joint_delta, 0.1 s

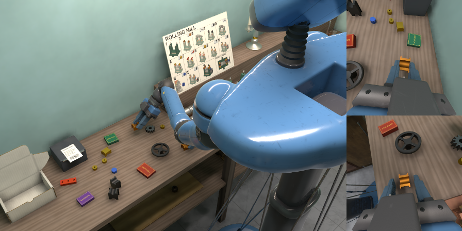R joints -11 -3 109 40 -88 -65, 429 -1 30, 10 68 -73, 99 -16 -1, 50. L joints -24 39 55 -43 -102 98, 636 134 73, 12 67 -73, 98 -17 0, 26. Torso joints 696. Base. Camera -410 781 1224, 57 -47 -67, -63 -78 1

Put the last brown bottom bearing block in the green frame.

R501497487500513489500 L500500501499499500474 B500500500
